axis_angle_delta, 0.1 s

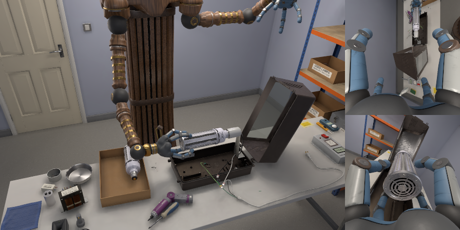R 726 -2 238, 0 100 0, 94 0 -34, 97, tips 0 -58 179, 58 0 179, 0 59 179, -58 0 179. L 523 597 807, 51 -51 -69, -78 -61 -13, 195, tips 0 110 179, 110 0 179, 0 -110 179, -110 0 179. Camera 1811 -452 1197, -79 26 -55, 31 95 1

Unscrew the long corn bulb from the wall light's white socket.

right position: -0.1 0.0 0.0; rotation: -0.01 1.00 0.00 23.8; gripper: 9.7; thumb: 0.0 0.0 0.0; index: 0.0 0.0 0.0; middle: 0.0 0.0 0.0; ring: 0.0 0.0 0.0
left position: 0.0 0.0 0.0
